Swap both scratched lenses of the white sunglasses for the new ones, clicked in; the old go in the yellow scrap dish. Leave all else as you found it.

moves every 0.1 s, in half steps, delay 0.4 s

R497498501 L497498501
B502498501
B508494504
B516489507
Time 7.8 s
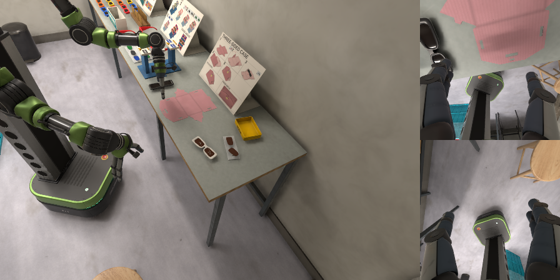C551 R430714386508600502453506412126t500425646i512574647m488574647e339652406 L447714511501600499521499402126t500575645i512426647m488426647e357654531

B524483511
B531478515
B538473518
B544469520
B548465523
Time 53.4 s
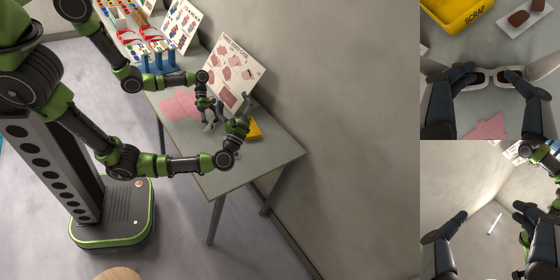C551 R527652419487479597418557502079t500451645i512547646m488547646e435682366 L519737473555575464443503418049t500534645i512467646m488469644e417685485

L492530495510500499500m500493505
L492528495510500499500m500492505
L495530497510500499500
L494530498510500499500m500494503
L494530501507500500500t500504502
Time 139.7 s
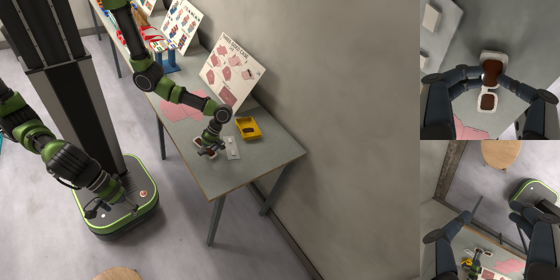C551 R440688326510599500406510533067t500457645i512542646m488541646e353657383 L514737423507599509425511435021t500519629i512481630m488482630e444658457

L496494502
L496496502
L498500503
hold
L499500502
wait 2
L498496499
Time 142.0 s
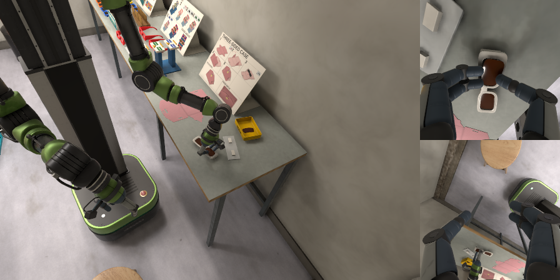C551 R440688326510599500406510533067t500457645i512542646m488541646e353657383 L513737424508599509425512435020t500518628i512481630m488482630e443658458

Li500499500
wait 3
L498496499
L498486499
L497478498
L496478499
hold
hold
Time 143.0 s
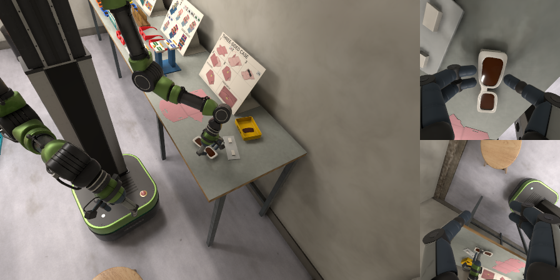C551 R440688326510599500406510533067t500457645i512542646m488541646e353657383 L513737423508599509425512435042t500530630i512471631m488471630e443658458

hold
hold
L501502484
L503504466
L507508449501500503500
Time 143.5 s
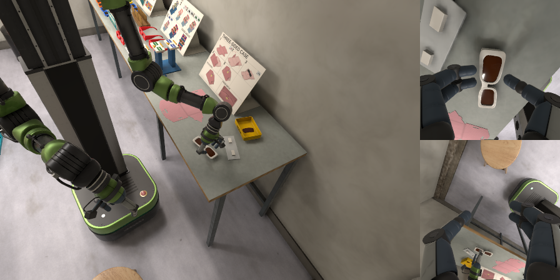C551 R440688326510599500406510533067t500457645i512542646m488541646e353657383 L513734423508599509425512435042t500530630i512471631m488471630e442659458

L509508439
L509510439
L508512443
L504516462
L502516479
hold
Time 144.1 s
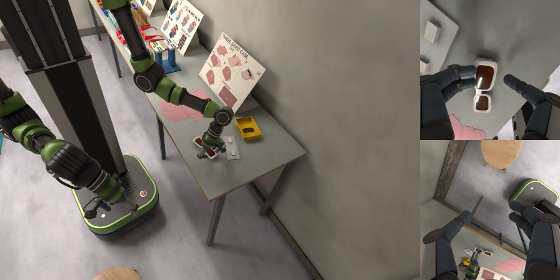C551 R440688326510599500406510533067t500457645i512542646m488541646e353657383 L514735417507599510425512435042t500530630i512471631m488471630e446657455

L500504500
L498500503
L498500506
L497498508
L497498508
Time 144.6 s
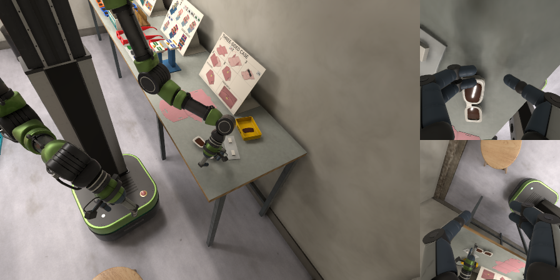C551 R440688326510599500406510533067t500457645i512542646m488541646e353657383 L516739409506599510425511435042t500530630i512471631m488471630e451656451

L496498509
L496498509
hold
L498496503
L497490501
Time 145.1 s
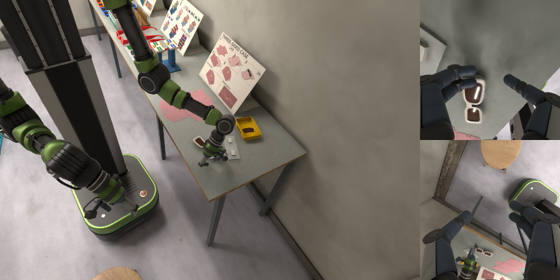C551 R440688326510599500406510533067t500457645i512542646m488541646e353657383 L516739410507599510425511435042t500530630i512471631m488471630e450656451

L496484502
L495480516
L491482532
L488482547
L488484554
